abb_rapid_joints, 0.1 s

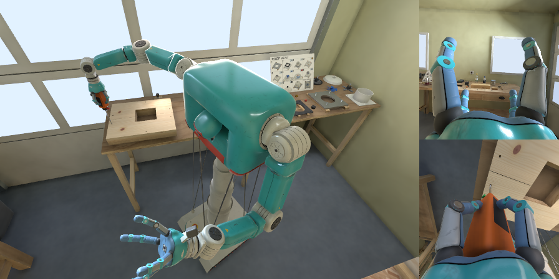R joints 41 88 -51 64 -82 78 34, 400 -678 232, 2 0 -100, -66 75 -1, 35, tips 0 -24 122, 25 0 122, 0 25 122, -23 0 122. L joints 5 11 3 117 -81 10 -122, 515 279 419, 83 -24 51, -55 -52 65, 126, tips 0 73 123, 73 0 123, 0 -73 123, -73 0 123. Torso joints 616. Base. Camera 467 480 910, -43 -57 -70, -82 57 3
T_ROB_R: MoveAbsJ [40.5,88.2,-51.5,64.5,-81.6,78.1,34.2], vmax, fine, tool0;
T_ROB_R: g_MoveTo 34.9;
T_ROB_R: Set_thumb [0.0,-23.6,121.7];
T_ROB_R: Set_index [25.0,0.0,121.5];
T_ROB_R: Set_middle [0.0,24.6,121.6];
T_ROB_R: Set_ring [-23.4,0.0,121.6];
T_ROB_L: MoveAbsJ [5.3,10.7,3.3,116.9,-80.8,10.4,-121.6], vmax, fine, tool0;
T_ROB_L: g_MoveTo 126.1;
T_ROB_L: Set_thumb [0.0,72.7,123.1];
T_ROB_L: Set_index [72.8,0.0,123.1];
T_ROB_L: Set_middle [0.0,-72.8,123.1];
T_ROB_L: Set_ring [-72.8,0.0,123.1];
Set_torso [616.3];
Set_base [0.0,0.0,0.0];

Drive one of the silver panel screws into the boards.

T_ROB_R: MoveAbsJ [40.6,87.7,-51.6,64.3,-81.9,77.8,34.4], vmax, fine, tool0;
T_ROB_R: g_MoveTo 20.0;
T_ROB_R: Set_thumb [1.0,6.4,102.7];
T_ROB_R: Set_index [-18.0,-1.0,86.5];
T_ROB_R: Set_middle [4.0,-16.3,88.6];
T_ROB_R: Set_ring [15.6,-1.0,92.6];
T_ROB_L: MoveAbsJ [5.2,10.6,3.4,116.9,-80.7,10.5,-121.7], vmax, fine, tool0;
